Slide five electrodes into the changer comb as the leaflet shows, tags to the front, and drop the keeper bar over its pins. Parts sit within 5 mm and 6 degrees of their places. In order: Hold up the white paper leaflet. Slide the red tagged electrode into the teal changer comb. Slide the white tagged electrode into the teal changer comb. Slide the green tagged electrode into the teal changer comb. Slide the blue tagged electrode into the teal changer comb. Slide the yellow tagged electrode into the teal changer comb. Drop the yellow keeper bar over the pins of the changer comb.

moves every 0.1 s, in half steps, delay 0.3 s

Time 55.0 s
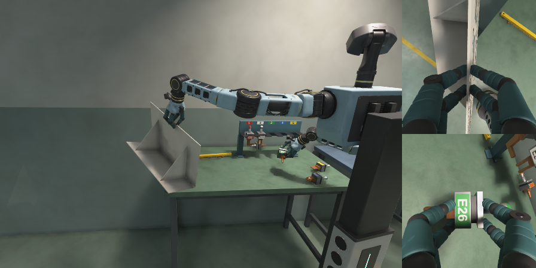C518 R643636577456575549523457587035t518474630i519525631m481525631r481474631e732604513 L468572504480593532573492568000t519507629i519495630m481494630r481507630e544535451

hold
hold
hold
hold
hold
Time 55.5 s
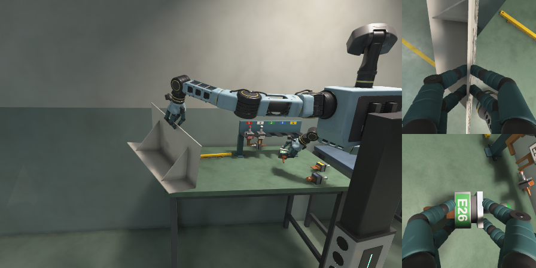C518 R643637577456575549523457587035t518474630i519525631m481525631r481474631e735604513 L468573504481593532573492568000t519507629i519495630m481494630r481507630e546535451

hold
R503492497
R507492498506502500500
R510492501515506500500
R514492508531512500500
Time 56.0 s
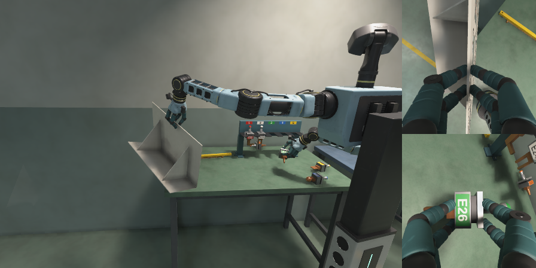C518 R644636577456575549523457587035t518474630i519525631m481525631r481474631e735604513 L469572504481593532573492568000t519507629i519495630m481494630r481507630e546535450

R516490519548516501500
R517490529565516499500
R514488539578512496500
R510484546584502490500e489504478
R504480553585492484500e491500502
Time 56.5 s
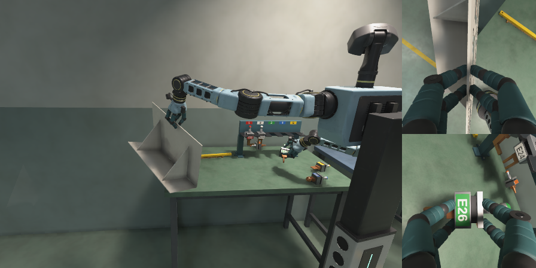C518 R646636580460566564529443577035t518474630i519525631m481525631r481474631e736605509 L469572504480593532573492568000t519507629i519495630m481494630r481507630e546535450

R498474560584482480500e495496532
R494472567580474474500
R493470573571470470500
R490468574560472469500
R495472565545478473500
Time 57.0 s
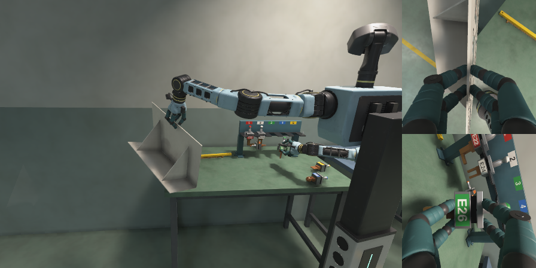C518 R646632592462524589522409534035t518474630i519525631m481525631r481474631e734605506 L469572504480593532573492568000t519507629i519495630m481494630r481507630e546535450

R497478549531484479500
R500484529518492488500
hold
hold
hold
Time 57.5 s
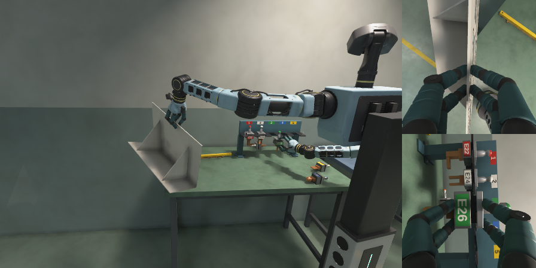C518 R644628605450502586501400503035t518474630i519525631m481525631r481474631e734602519 L469572505480593532573492568000t519507629i519495630m481494630r481507630e546535450

hold
hold
R505492504
R506492510503500503500
R504490522
R504490532505502505500
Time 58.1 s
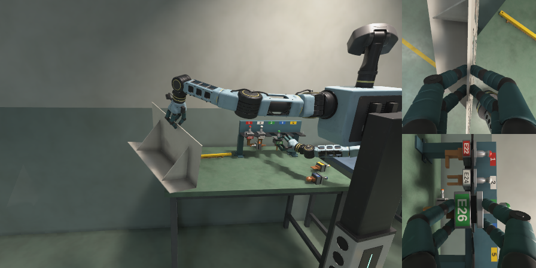C518 R643627606449501586499400501035t518474630i519525631m481525631r481474631e734602521 L469572504481593532573492568000t519507629i519495630m481494630r481507630e546535450

R502492538
R500492537
R501494534
R500492529
R502492521
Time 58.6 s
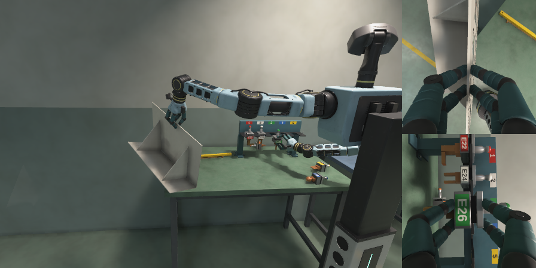C518 R644627611450499586501400499035t518474630i519525631m481525631r481474631e732600524 L469572504480593532573492568000t519507629i519495630m481494630r481507630e546535450

R503492513
hold
hold
Rt501531486i499455471
hold
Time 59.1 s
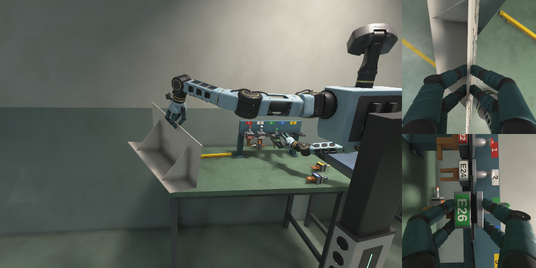C518 R643627618450498587502400499035t518474630i519525631m481525631r481474631e729599528 L469572505480593532573492568000t519507629i519495630m481494630r481507630e546535450

hold
R503494503
R503494511
R501494525
R500494537
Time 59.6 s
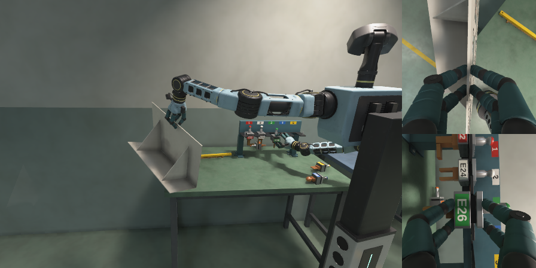C518 R643627618450499587501400499035t519474630i519525630m481525631r481474631e729599529 L469572504481593532573492568000t519507629i519495630m481494630r481507630e546535450

R498492551
R496494559 Lt499486493i501528480m501526484r501470479
R499494556
R499494548
R501496534
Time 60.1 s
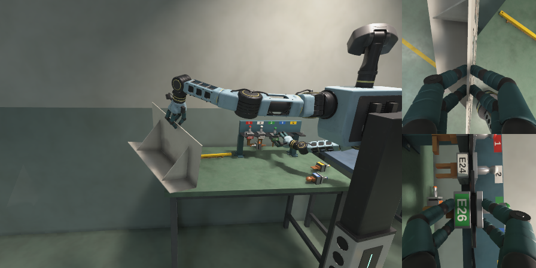C518 R642627625450498587502400499035t519474630i519525630m481525631r481474631e726596533 L469572504480593532573492568000t519507629i519495630m481494630r481507630e546535450

R501498525500500500500
R502498515
R504498509
hold
hold
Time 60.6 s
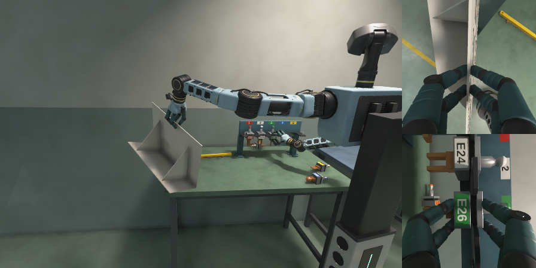C518 R641627634450498587501400499035t519474630i519525630m481525631r481474631e718591539 L469572504480593532573492568000t518508629i519495630m481494630r481507630e546535450

R504498499
R504498499
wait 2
R505502497t500517495i500474490m500474490r500526491
R504502495t500499500i500499500m500501500r500500501
R504502493t500498500i500502500m500502500r500498500
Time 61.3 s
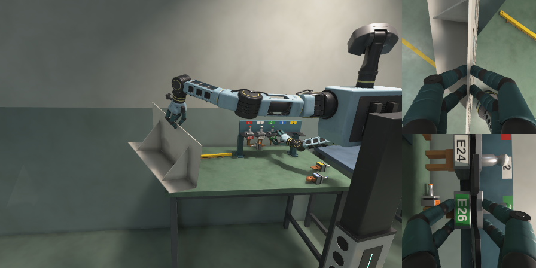C518 R641627635450498587501400499035t519474630i519525630m481525631r481474631e717590540 L469572504480593532573492568000t518508629i519495630m481494630r481507630e546535450

R504502493t500496500i500503500m500503500r500496500
R505500491t500491501i500509500m500509500r500490500
R505500491t500491501i500510500m500510500
R505498489t500494501i500510500m500510500r500493500
R504496485i500504500m500504500
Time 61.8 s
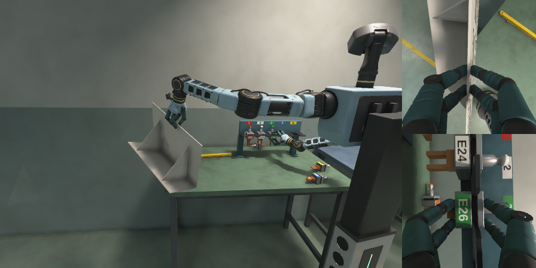C518 R641627634450498587501400499042t519471630i519529631m481529631r481471631e717590540 L469572504480593532573492568000t518508629i519495630m481494630r481507630e546535450

R506498462
R509498438i500499500m500499500
R512498410
R516496395499500496500m500499500
R528500391498500485500
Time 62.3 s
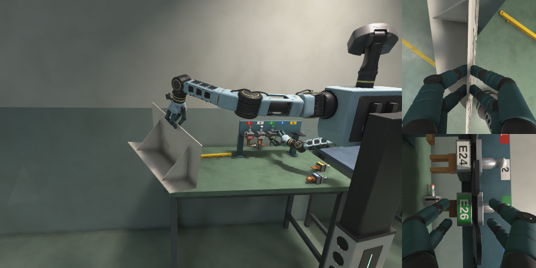C518 R641628631450499587501400499058t519463631i519538631m481538631r481463631e719592538 L469572504481593532573492568000t518508629i519495630m481494630r481507630e546535450

R540504399495502474500
R551508410492502461500
R558512416488500451500
R567514415485496442500e588494460
R575520408481492433500e601476488
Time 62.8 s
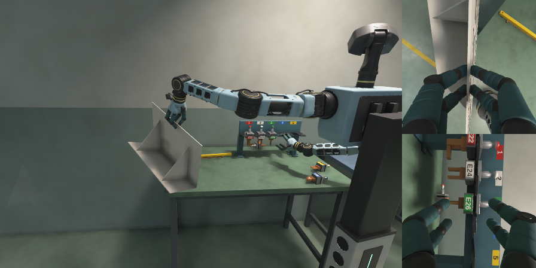C518 R646629611451506587492400502058t519463631i519537631m481538631r481463631e732600525 L469572504481593532573492568000t518508629i519495630m481494630r481507630e546535450

R582526396476486421500e609458511
R589534385472480414500e602450522
R590538375467472410500
R587540370465466409500
R582540367462462413500
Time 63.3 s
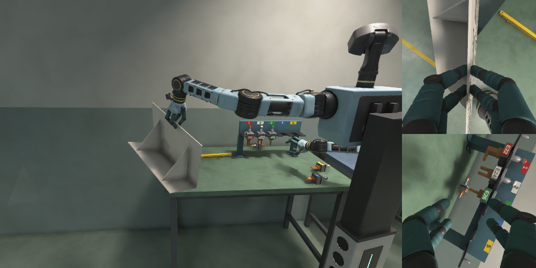C518 R660633594457536583450414511058t519464631i519537631m481537631r481463631e751599517 L469572504481593532573492568000t518508629i519495630m481494630r481507630e546535451

R578538366461458417500
R572538364457454422500
R565536362455450428500
R554534370455452436500
R545532382459456445500
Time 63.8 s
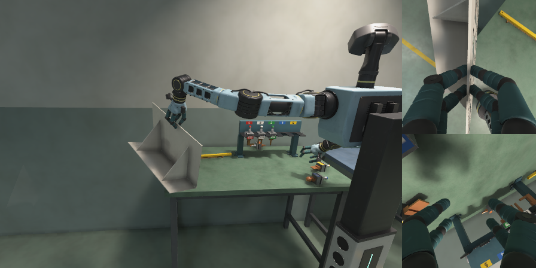C518 R677641568473574561409460508058t519464631i519537631m481537631r481463631e766589521 L469572504481593532573492568000t518508629i519495630m481494630r481507630e546535451

R534528408469468461500
R522520435480480476500
R512512464489490489500
hold
hold
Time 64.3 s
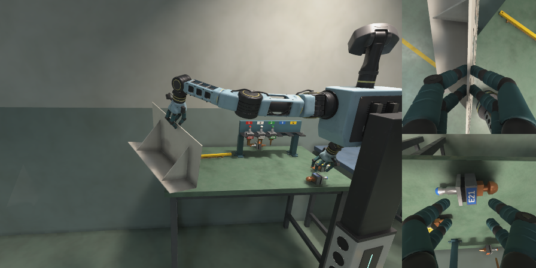C518 R686648544492594534401497485058t519464631i519537631m481537631r481463631e768587522 L469572504480593532573492568000t518508629i519495630m481494630r481507630e546535451

hold
hold
R502506501e494500507
R501514504501502498500
R501526511
R500536516
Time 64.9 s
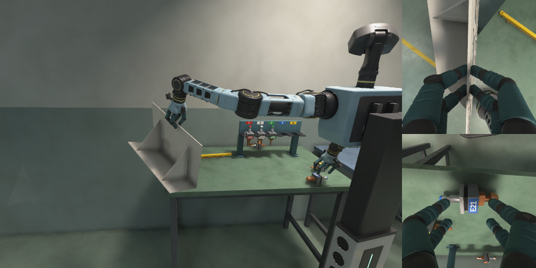C518 R687649541494595530402499482058t519464631i519537631m481537631r481463631e767588522 L469572504480593532573492568000t518508629i519495630m481494630r481507630e546535451

R500544516
R500546515
R501544513
R501538511
R502530507
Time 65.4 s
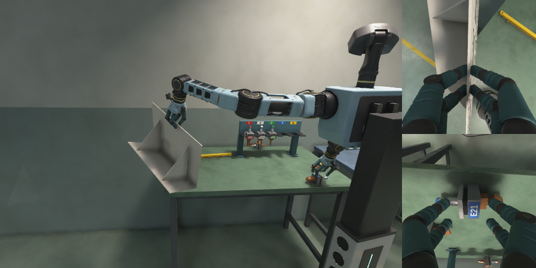C518 R687655544495595530401500483058t519464631i519537631m481537631r481463631e765589523 L469572504480593532573492568000t518508629i519495630m481494630r481507630e546535451

R503520505
hold
hold
hold
hold
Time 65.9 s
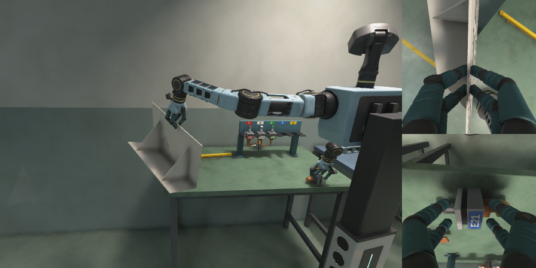C518 R686662546495595530401500483058t519464631i519537631m481537631r481463631e763590522 L469572504480593532573492568000t518508629i519495630m481494630r481507630e546535451

Rt500505500i500495500m500495500r500505500
hold
R502500499t500505500i500495500m500495500r500505500
Rt500505500i500495500m500495500r500505500
Rt500505500i500495500m500495500r500505500
Rt500505500i500495500m500495500r500505500
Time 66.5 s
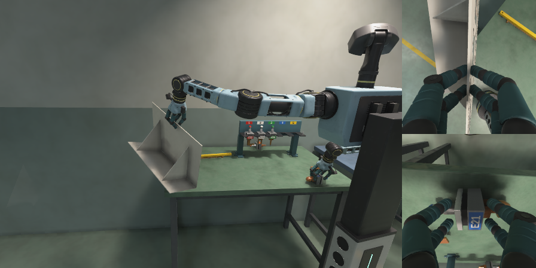C518 R686662546495595530401500483051t519467631i519534631m481534631r481466631e763590522 L469572504480593532573492568000t518508629i519495630m481494630r481507630e546535451

Rt500505500i500495500m500495500r500505500
Rt500506500i500495500m500495500r500505500
Rt499500500i500495500m500499500r500505500
Rt500507498i500490498m500490498r500509498
Rt500520493i500471490m500470489r500528490
Rt500531486i500456477m500455476r500543477
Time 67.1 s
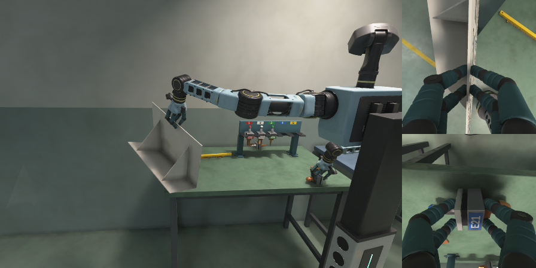C518 R686662546495595530401500483039t519473632i519529631m481529632r481473631e763590522 L469572504480593532573492568000t518508629i519495630m481494630r481507630e546535451

R502496499t500534483i500453472m500452471r500546471 Lt501486493i499528480m499526484r499470480
R502488499
R502472499500502500500t500532484r500545472
R502448499
R503428505504496501500i500453472
R504418516510488501500
R507410543521472498500
R511416580536454495500
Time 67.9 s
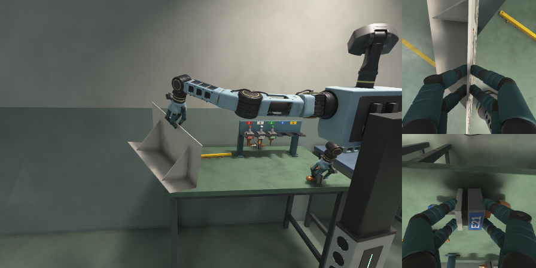C518 R687660546495595530401500484035t519476630i519527631m481527631r481475631e764590523 L469572505480593532573492568000t519508629i519495630m481494630r481507630e546535451

R515426612548442490500 L505496497
R514438630558434487500
R509442633561434481500
R505446628564436478500
R497450617568438473500
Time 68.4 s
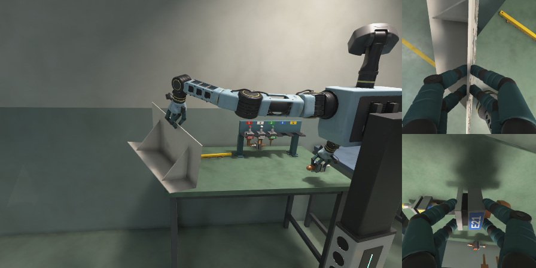C518 R687645557490590543407507464035t519476630i519527631m481527631r481476631e769583527 L469572504481593532573492568000t519508629i519495630m481494630r481507630e546535451

R491454608571442470500
R482458597572446466500
R476462587572452464500e477502523
R469466576573456462500
R462472564576462458500
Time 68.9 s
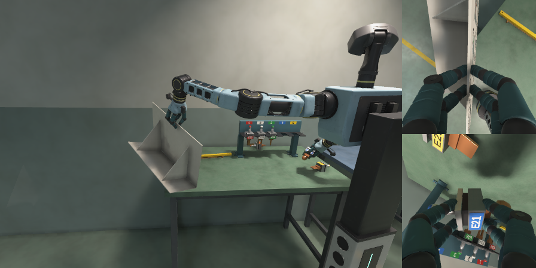C518 R687635583477567570434542438035t519476630i519527631m481527631r481476631e772576532 L469572504480593532573492568000t519508629i519495630m481494630r481507630e546535450

R452476553576466457500t500531486
R445482541579472453500
R442486532575478454500
R442490523570484457500
R447492519557488466500
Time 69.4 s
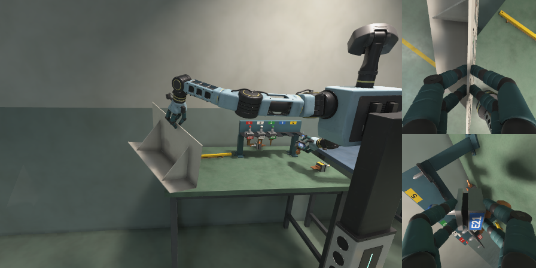C518 R679629600467535587469583455035t519477630i519527631m481527631r481476631e766578536 L469572504480593532573492568000t519508629i519495630m481494630r481507630e546535450

R460494516542494476500
R475494514526496488500
hold
R498494501
hold
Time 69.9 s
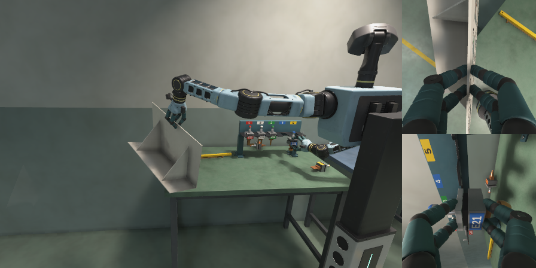C518 R668628606461505592498600494035t519477630i519527631m481527631r481476630e753585539 L469572504480593532573492568000t519508629i519495630m481494630r481507630e546535450

hold
hold
R501492502502500501500
R500490508502500499500
R499486518
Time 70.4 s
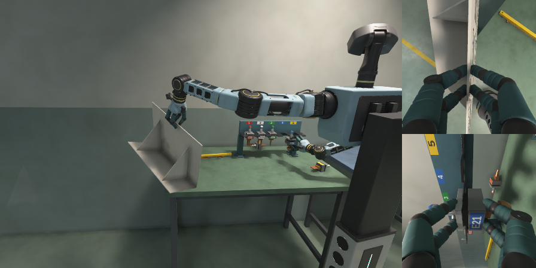C518 R666628608461501592500600499035t519477630i519528631m481527631r481476630e751586539 L469572504480593532573492568000t519508629i519495630m481494630r481507630e546535450

R497484526
R497484532502500499500
R497486532
R500490531
R499492527
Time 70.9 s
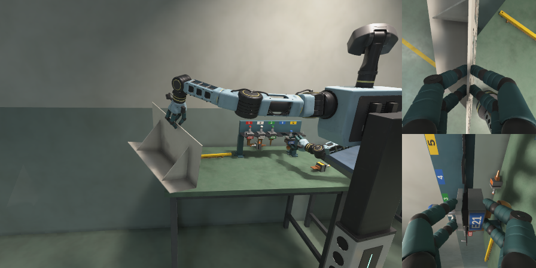C518 R665627610461501592501600499035t519477630i519528631m481527631r481476630e750586540 L469572504480593532573492568000t519508629i519495630m481494630r481507630e546535450

R501492525
R501492521t499530487i500452471r500544473
R502494515
R502494509
R503494503
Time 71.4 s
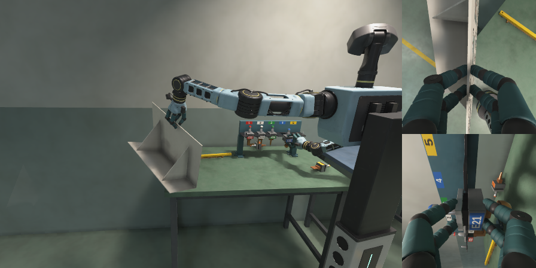C518 R664626617460501592502600499035t519477630i519528631m481527631r481476630e747585542 L469572504480593532573492568000t519508629i519495630m481494630r481507630e546535450

hold
hold
hold
R503494503
R501494511e487494511
R499492525
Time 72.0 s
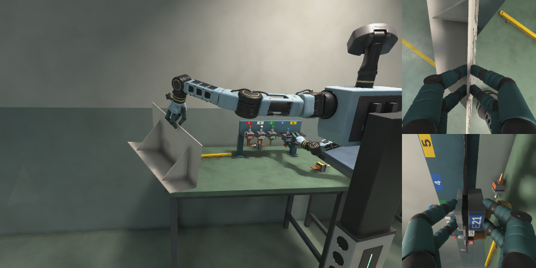C518 R664626620461502592502600499035t518477630i519527631m481527631r481476630e746585543 L469572504480593532573492568000t519508629i519495630m481494630r481507630e546535450

R500492539
R500492552
R498492560
R499492556
R500494546
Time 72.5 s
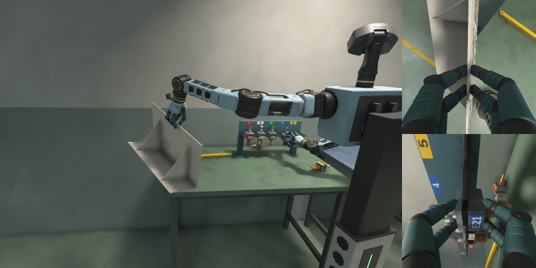C518 R664626625461501592502600499035t518477630i519527631m481527631r481476630e744584545 L469572504480593532573492568000t519508629i519495630m481494630r481507630e546535450

R501494534
R500496523
R502496515
R502496507
R503496503
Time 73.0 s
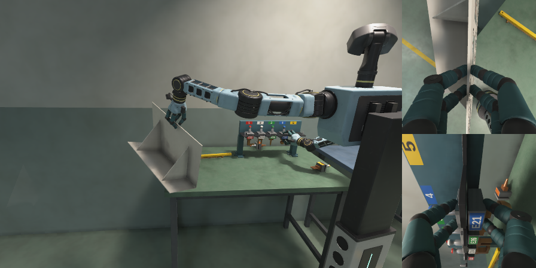C518 R663626635460501592502600500035t518477630i519527631m481527631r481476630e738583547 L469572505480593532573492568000t519508629i519495630m481494630r481507630e546535450

R504496501500500500500
hold
hold
hold
R505500497t500523492i500461481m500461481r500535483
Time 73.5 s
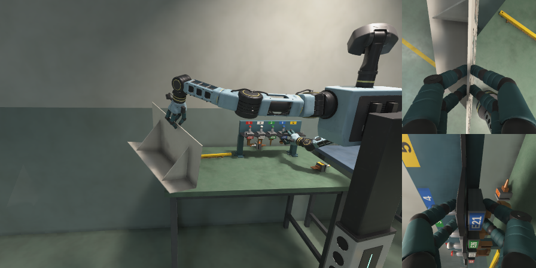C518 R662626637460502592502600499035t518476630i519527631m481527631r481476630e735583548 L469572504480593532573492568000t519508629i519495630m481494630r481507630e546535450

R504500495t500508498i500485496m500485496r500513496
Rt500499500i500501500m500501500r500499500
R504500493t500497500i500503500m500503500r500497500
R505500491t500495500i500505500m500505500r500495500
R505500489t500488500i500510500m500510500r500488500
R505500489m500508500r500489500
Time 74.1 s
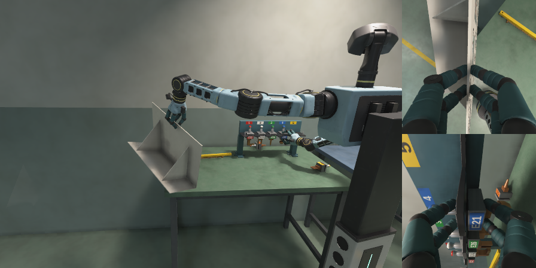C518 R662626637460501592502600499038t518475630i519529631m481529631r481474631e735583548 L469572504481593532573492568000t519508629i519495630m481494630r481507630e546535450

R505500483t500493501i500504500m500505500r500492501
R506500462m500501500
R507500436
R510502409497500503500
R516504397489502509500r500501500
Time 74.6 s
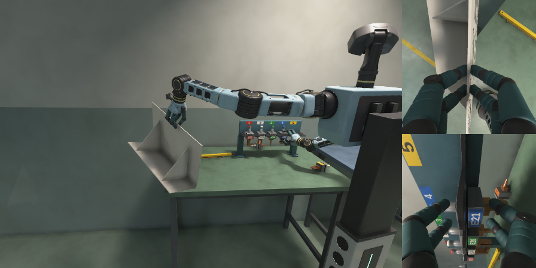C518 R663627635460501592502600499059t518463631i519538631m481537631r481463631e737583547 L469572504481593532573492568000t519508629i519495630m481494630r481507630e546535450

R535512402468508525500e568502473
R558520418446516539500e576492473
R578526441431526548500e579482476
R592528459424534552500
R603530466422542551500
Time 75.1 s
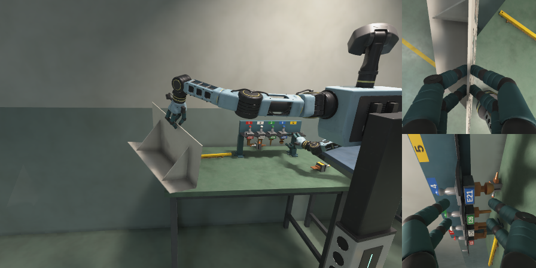C518 R666628617462508592495599490058t518463631i519537631m481537631r481463632e747585543 L469572504481593532573492568000t519508629i519495630m481494630r481507630e546535450

R606530467422548549500
R608530461423552545500
R608530455422556541500
R605530444423558539500
R603530435424560537500
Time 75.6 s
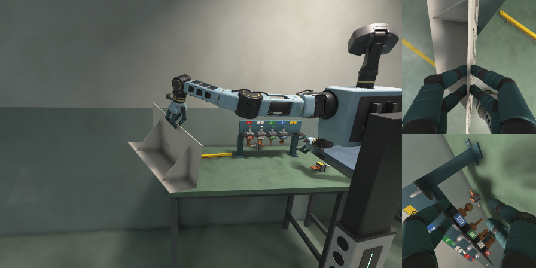C518 R685635609477545586456574450058t518463631i519537631m481537631r481463632e762580538 L469572504481593532573492568000t519508629i519495630m481494630r481507630e546535450

R595530424424562535500
R589530417425564533500
R577528415429562530500
R563526420439556527500
R546526438455544519500
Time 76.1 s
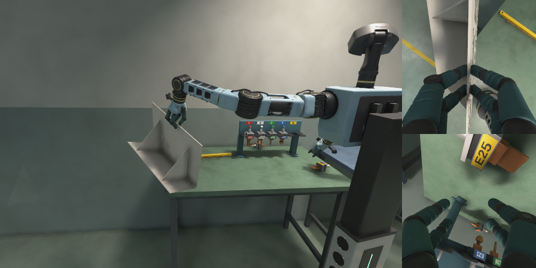C518 R705642597490580560420529448058t518463631i519537631m481537631r481463632e774571534 L469572504481593532573492568000t519508629i519495630m481494630r481507630e546535450

R532524457472530513500
R519518476484518506500
hold
hold
hold
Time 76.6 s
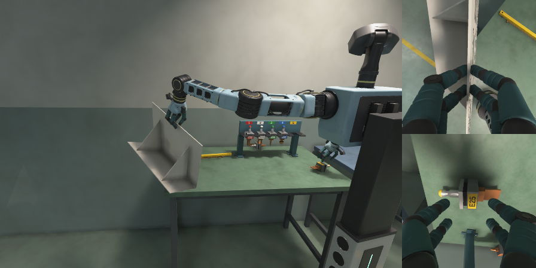C518 R716648583492594532404502471058t518463631i519537631m481537631r481463632e781565530 L469572504480593532573492568000t519508629i519495630m481494630r481507630e546535451

hold
R503506503
R503514505499498502500
R499526510
R498536514
R498544514499500502500
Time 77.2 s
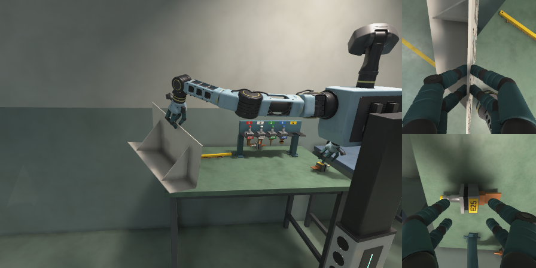C518 R717649583493595530404501473058t518463631i519537631m481537631r481463632e781565530 L469572504480593532573492568000t519508629i519495630m481494630r481507630e546535451

R498546514
R499544512e478520511
R499538510
R500528508
R501520504
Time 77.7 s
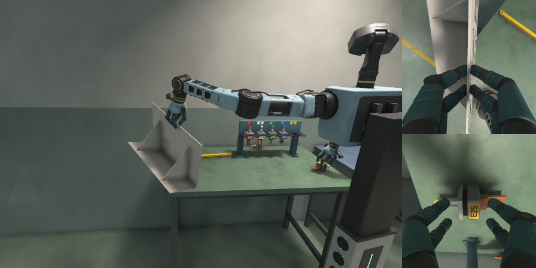C518 R716656586491595529404500473058t518463631i519537631m481537631r481463632e778569531 L469572504480593532573492568000t519508629i519495630m481494630r481507630e546535451

hold
hold
hold
hold
Rt500505500i500495500m500495500r500505500
